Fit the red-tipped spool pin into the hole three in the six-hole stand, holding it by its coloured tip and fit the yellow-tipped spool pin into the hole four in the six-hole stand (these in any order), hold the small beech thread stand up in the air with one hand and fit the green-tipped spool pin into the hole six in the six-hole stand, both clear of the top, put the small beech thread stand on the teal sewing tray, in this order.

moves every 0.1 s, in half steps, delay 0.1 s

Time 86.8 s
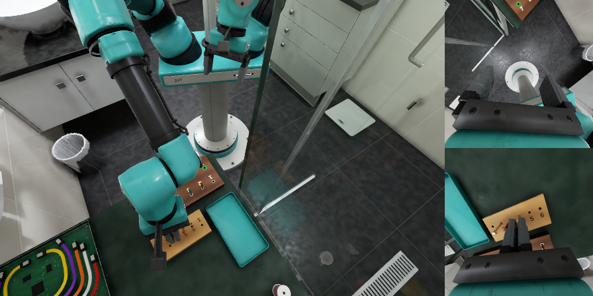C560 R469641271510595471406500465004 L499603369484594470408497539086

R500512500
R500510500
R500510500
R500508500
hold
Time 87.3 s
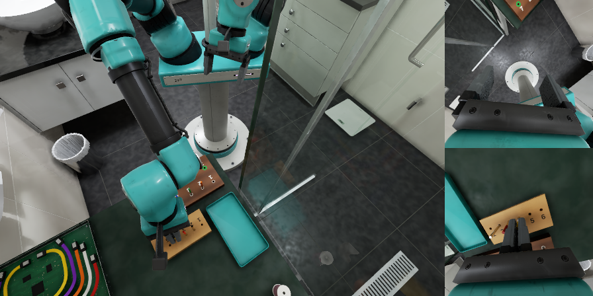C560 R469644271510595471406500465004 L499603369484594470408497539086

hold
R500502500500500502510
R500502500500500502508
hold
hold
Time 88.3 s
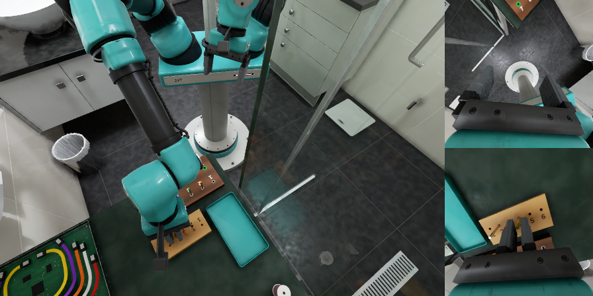C560 R469641271510595471406499465012 L499603369484594470408497539086

R508448549502490500500
R513464575502486501500
R517488591504482501506
R519498598506482500500
R515500593504482501500
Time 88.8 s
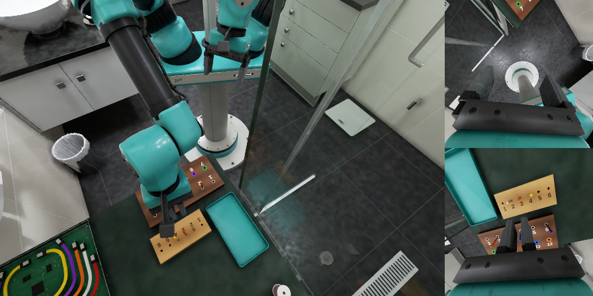C560 R472632286512596474410499456015 L499603369484594470408497539086

R511512569502486501500
R508522539502492501500
R505518519
hold
hold
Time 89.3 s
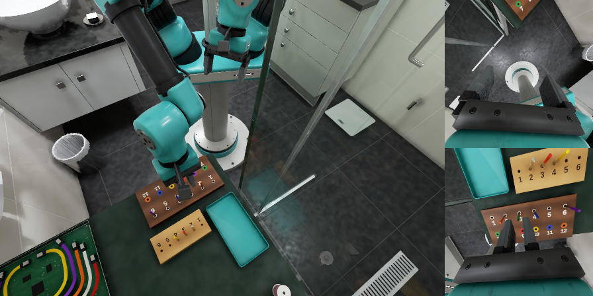C560 R475635302514596477415499447018 L499603369484594470408497539086

hold
R500520500
R500538502
R500544502
R500534500
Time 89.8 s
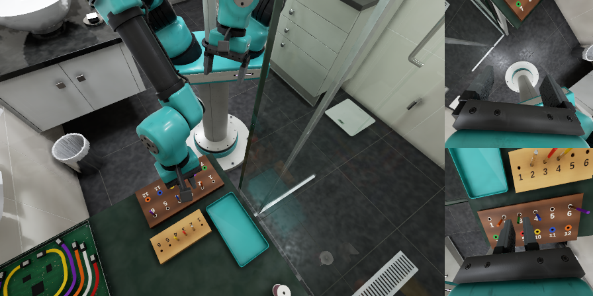C560 R475640302514596477416499446018 L499603369484594470408497539086

R500524500
R500514500
R500506500
hold
hold
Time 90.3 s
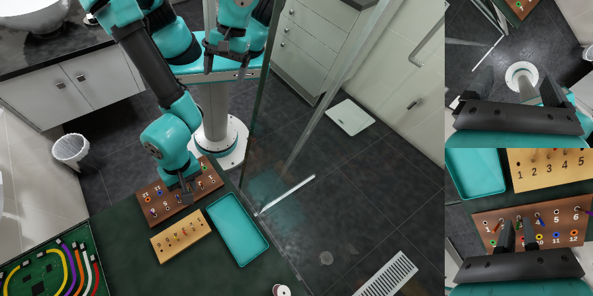C560 R475645302514596477415499447018 L499603369484594470408497539086

R500500500501500498482
hold
R500500500500500500500
hold
hold
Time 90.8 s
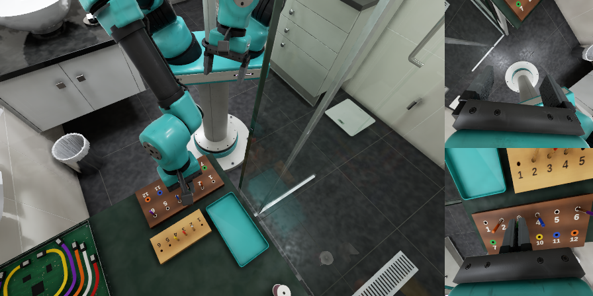C560 R475645302514596478415500447004 L499603369484594470408497539086

hold
R500488500
R500474500 L499502496500502498500
R500454500 L491508480501506496500
R498436499 L481514457504512491500
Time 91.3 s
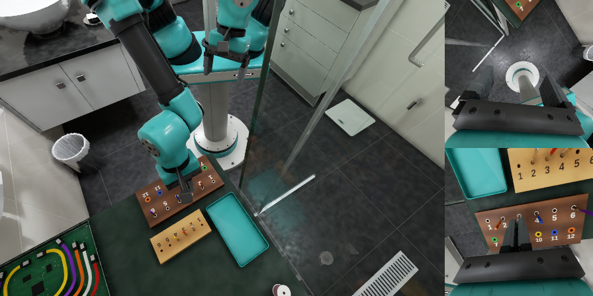C560 R475639302514596478415500447004 L499604367485594470409498541086

R486420495500502500500 L471520433505518488500
R473414492500506500500 L462524417505520488500
R447428485500512502500 L458526409504520491500
R422446476500518502500 L458526407502520491500
R409464474500522500500 L458526407502520493500
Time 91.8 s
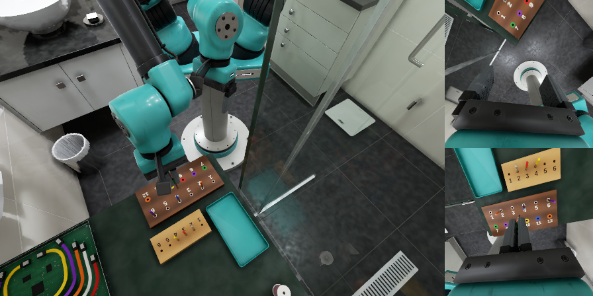C560 R466621299512596477412500452004 L490610348489596476417504555086

R405468475500522500500 L458526407503520495500
R402470473500522500500 L459528405501520498500
R407470474500520502500 L462526407500518500500
R409470474500520502500 L466528406500518502500
R414474477498520500500 L472532404500518502500
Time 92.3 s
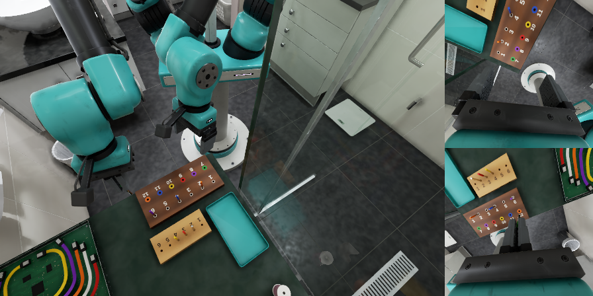C560 R439611292507596475404500472004 L478618320487597481430504571086

R436490483498516500500 L482536404499516504500
R462502489500508502500 L490536404499514504500
R484508494500504502500 L505540404498512507500
R493508498 L513544406498512509500
R500506500 L523542412498512509500
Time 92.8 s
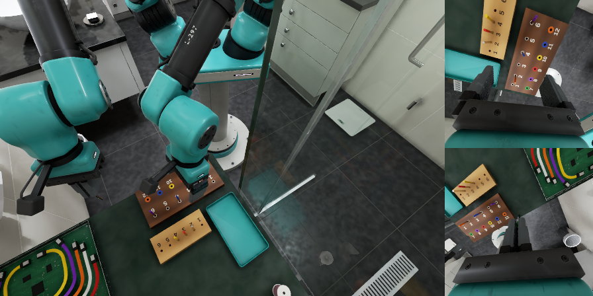C560 R429611289504596474402499480004 L475627296480597483439502579086

L527540421496512509500
L527532437496510507500
L522526455497506505500
L511512477
L504502493498500500500
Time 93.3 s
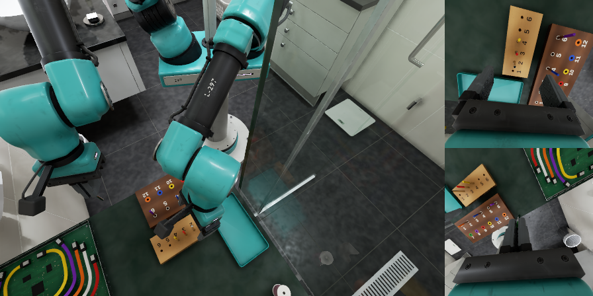C560 R429611289504596474402499480004 L481636279473595483446500584086

L500500500
hold
L498504500
L493518498
L488536495500502500500
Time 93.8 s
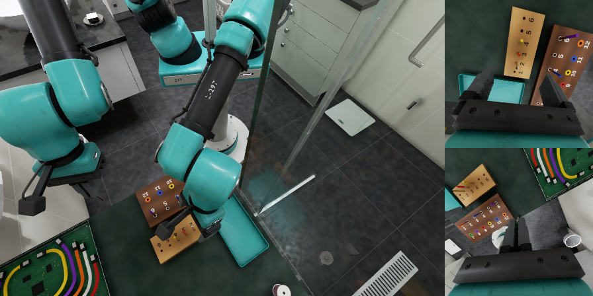C560 R429611289504596474402499480004 L481637279473595482446500584086

L486554495
L488562495
L491556496
L495540497
L500522498
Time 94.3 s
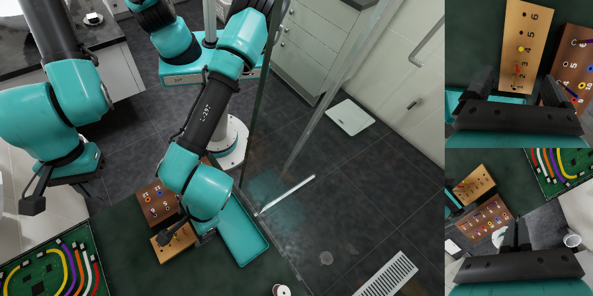C560 R429611289504596474402499480004 L478651278473595483447500585086

L500512500
L500504502
hold
L500500500
L500500500500500500460
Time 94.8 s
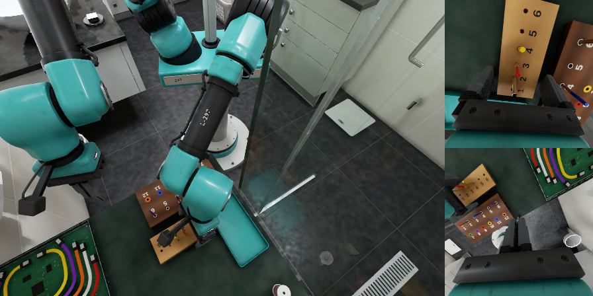C560 R429611289504596474402499480004 L478653278473595483447500585086

L500500500500500500460
L500500500500500500460
L500500500500500500460
L500500500500500500490
L500500500500500500490
L500500500500500500490
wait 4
R505500503500498500500 L500488500
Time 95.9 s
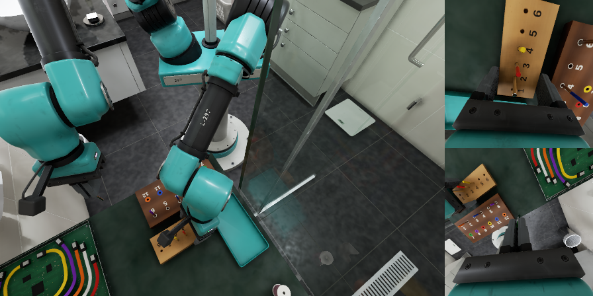C560 R429611289504596474402499480004 L478653278473595482447500585069

R510500508 L500472500
R515498511500498500500 L500446500
R517498510500496500500 L498428500500502502500
R519500512 L495418505500512502500
R520500514500496500500 L491426513500524500500
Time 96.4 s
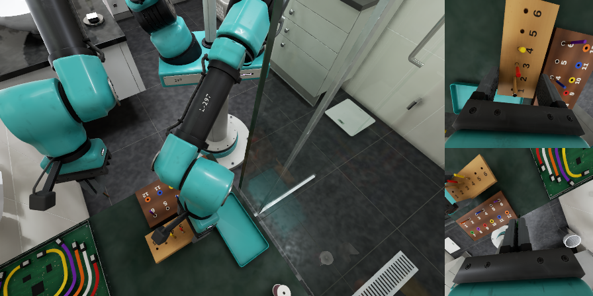C560 R433612292505596474402499478004 L478639278472595484450500586069

R522498513500496500500 L488444518498532500500
R522500513500496500500 L485470522500536500500
R522502515500496500500 L486484524500538500500
R520500514500496498500 L485488522500538500500
R522498513 L485490522500536502500
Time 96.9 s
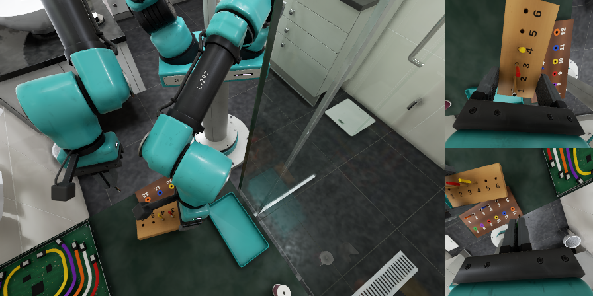C560 R438611295506596474403499474004 L474630284469595494481500598069

R522500513502496500500 L486492524500538502500
R520500514 L486492524500538500500
R518502512500496500500 L485492522500536500500
R517500510 L487492522500536500500
R515500509500498500500 L489494521500534500500
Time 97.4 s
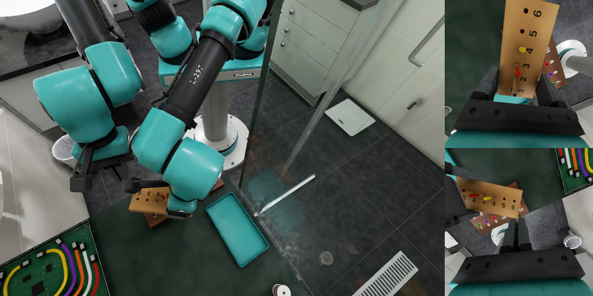C560 R443612299507596474404499471004 L471628290468595504512500599069

R510498508500498500500 L490494517500526502500
R507500504 L494496510500518502500
R505500503 L497496505
hold
hold
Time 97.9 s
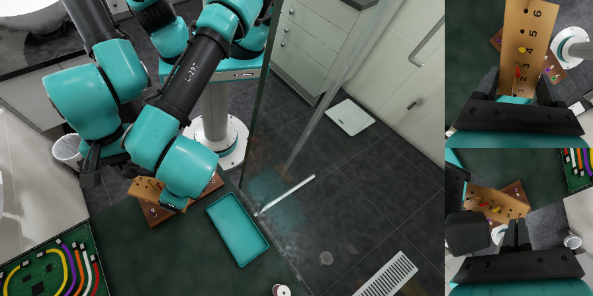C560 R446611300507596474405499470004 L469627293469595510530500595069

hold
R498508500
R499514502
R499514502
R498508500
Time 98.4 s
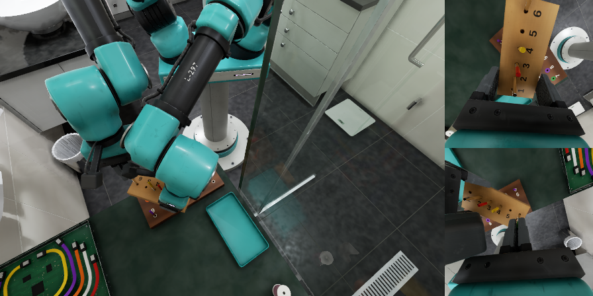C560 R445613300507596474405499470004 L469627293469595510530500595069

R500506500
R500504500
hold
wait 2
R500502500
R500504500
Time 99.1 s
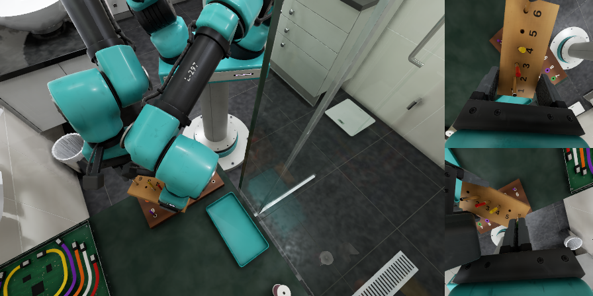C560 R445614300507596474405499470004 L469627293469595510530500595069

R500504500
R500504500
R500504500
R500506500
hold
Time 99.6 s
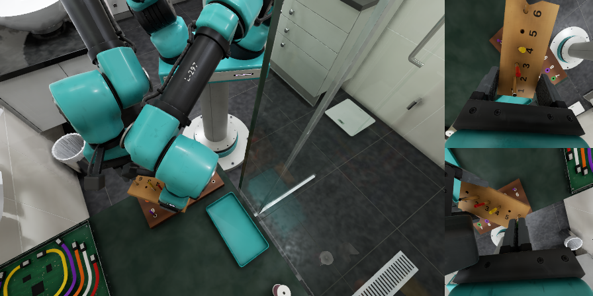C560 R445615300507596474405499470004 L469627293469595510530500595069

hold
hold
R500504500
R500508500
R500512500
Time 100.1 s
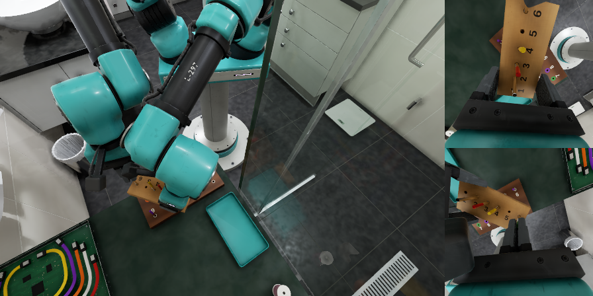C560 R445617300507596474405499470004 L469627293469595510530500595069

R500510500
R500508500
R500504500500500500512
R500502500
hold
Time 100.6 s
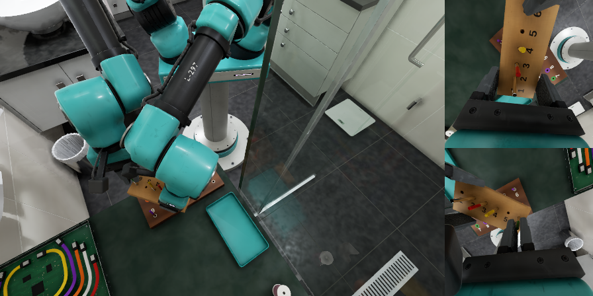C560 R445619300507596474405499470013 L469627293469595510530500595069

hold
R500500500
hold
hold
R500478500
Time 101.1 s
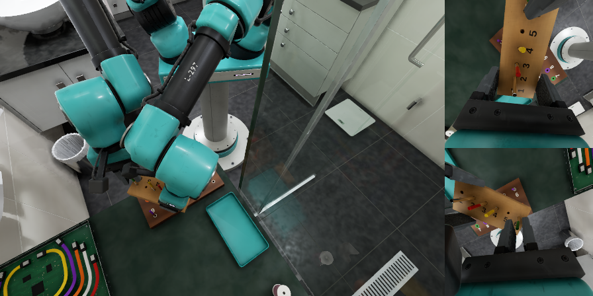C560 R445619300507596474405499470016 L469627293469595510530500595069

R498456500
R485438508
R469438518498502499500
R446450532493506498500 L502500500500490500500
R430474540493508498500 L504500499500480500500
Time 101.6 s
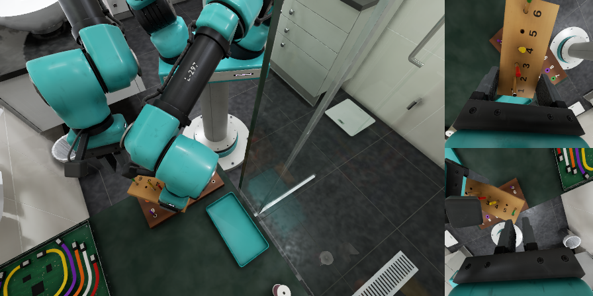C560 R441606303508596473404500471016 L469627293469595509529500596069

R423482544493508498500 L505500497500472500500
R428484541495508497500 L505502497500466500500
R444488533496506499500 L505502497500462500500
R461492524496504499500 L507500496500462500500
R481496513 L508502498500462502500
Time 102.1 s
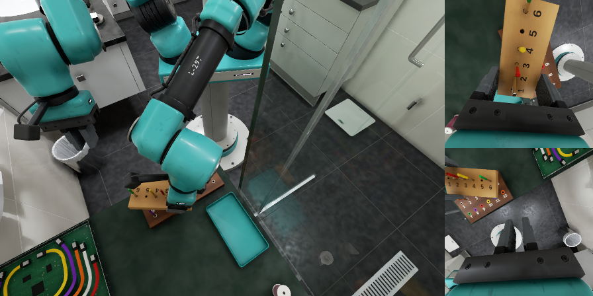C560 R422601314508594466402500478016 L471628292468595499496500600069

R493498504500502500500 L508500498500462502500
L509500496500462500500
L507502496500462500500
L508502498500462500500
L510502498500462500500
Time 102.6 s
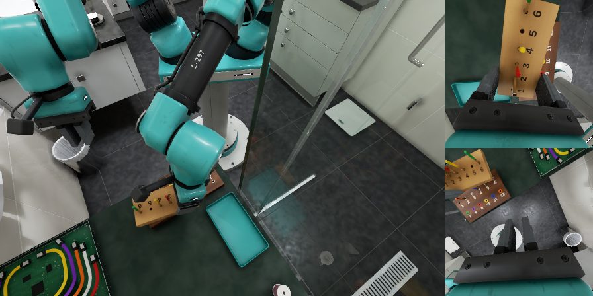C560 R421601315507594466402500479016 L473628291470595487461500592069

L510502498500462500500
L510502498500462500500
L510502498500462500500
L512502497500462500500
L512502497498462500500
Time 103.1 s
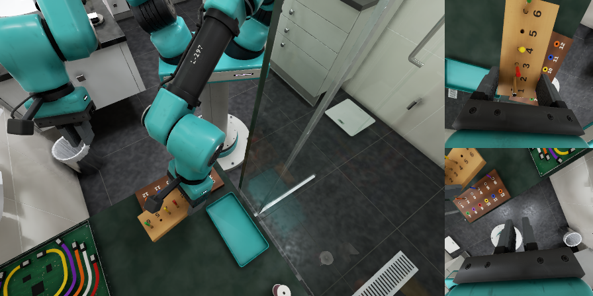C560 R421601315507594466402500479016 L475629291476595479433500574069

L514502497498462500500
L516506496500462500500
L518506498500462500500
L520506497500462500500
L524506496500462500500
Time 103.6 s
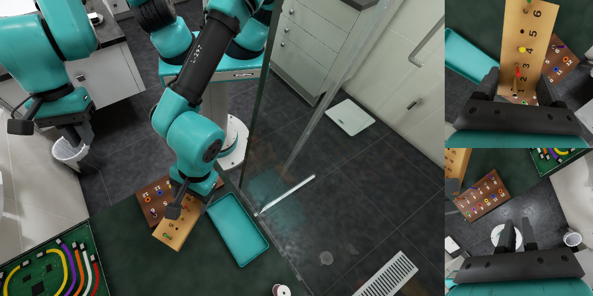C560 R421601315507594466402500479016 L479631290485595471411500546069

L526508496498462500500
L528508497498462500500
L528508497500462500500
L530508497500462500500
L528508495498462500500
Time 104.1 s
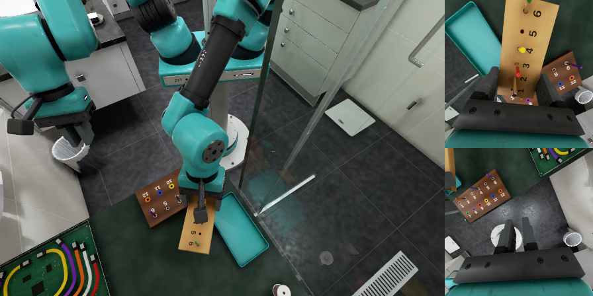C560 R421601315507594466402500479016 L486633289496595468401500512069

L528508497498462500500
L526510497500462500500
L528510497500462500500
L528510497500462498500
L529512499500462498500
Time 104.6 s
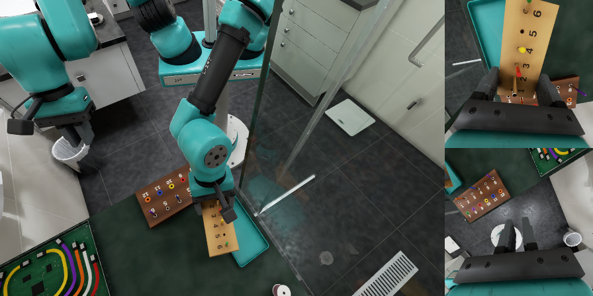C560 R421601315507594466402500479016 L494636288508595469403500476069

L529520499500462500500
L526528497498464500500
L520538497498472500500
L512542499500484500500
L504528501
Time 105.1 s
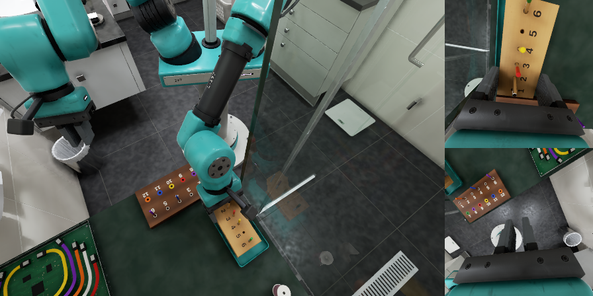C560 R421601315507594466402500479016 L501645287517595473415500447069

L500508500500498498500
hold
hold
L500510498
L499522496
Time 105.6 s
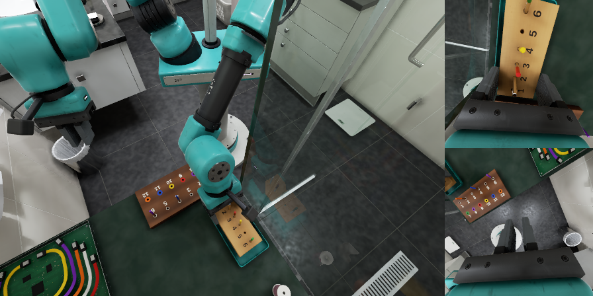C560 R421601315507594466402500479016 L501647287518595473416500446069

L499526496
L500520498
L500514500
L500508500
hold
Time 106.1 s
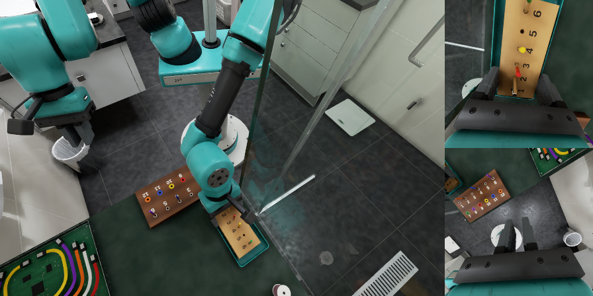C560 R421601315507594466402500479016 L501652287518595473416500446069

hold
L500502500500500500510
L500502500500500500507
hold
hold
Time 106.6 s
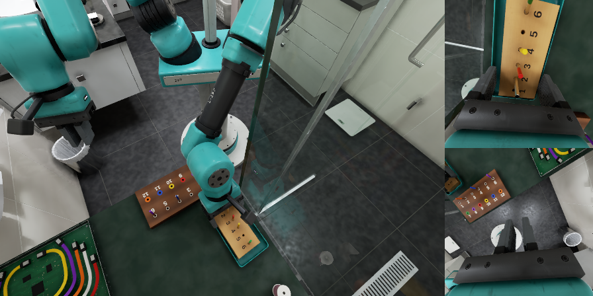C560 R421601315507594466402500479016 L501652286517595473416500446076

L500496500
L500474500
L500446500
L500418500
L495406503
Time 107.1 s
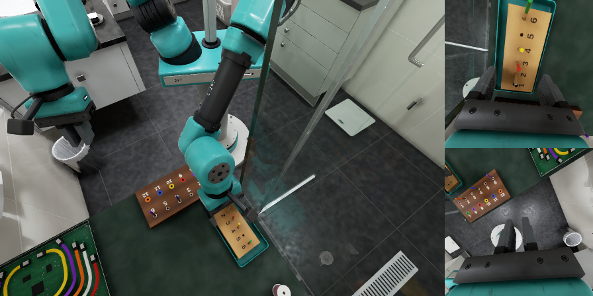C560 R421601315507594466402500479016 L501644286518595473416500446076

L472408511
L448422522
L429432528
L427442531
L438458526
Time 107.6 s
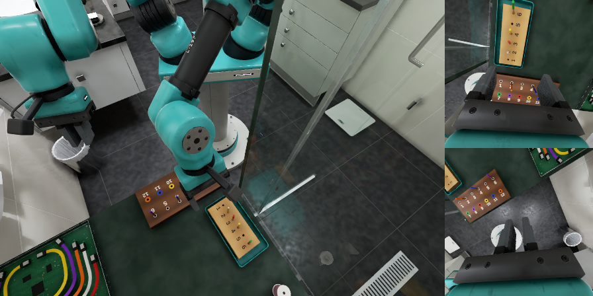C560 R421601315507594466402500479016 L489622292518594472416500446076

L455470518
L477486508
hold
hold
L500500500
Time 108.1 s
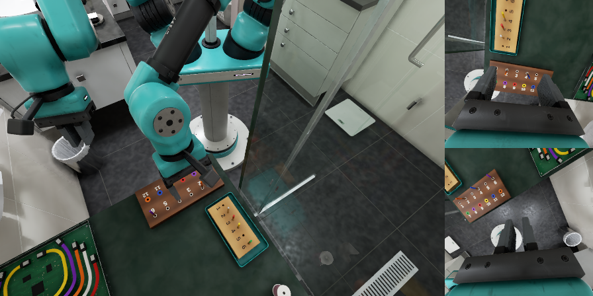C560 R421601315507594466402500479016 L481617295518595473416500446076

hold
hold
L500500500
hold
hold
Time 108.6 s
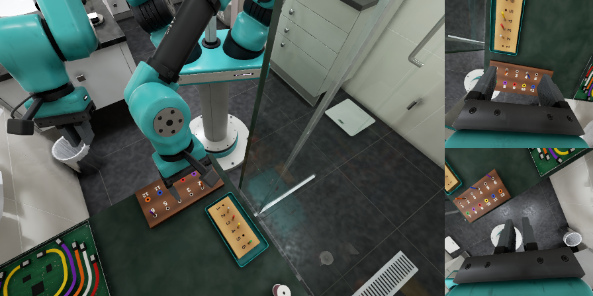C560 R421601315507594466402500479016 L481617295518595473416500446076

done
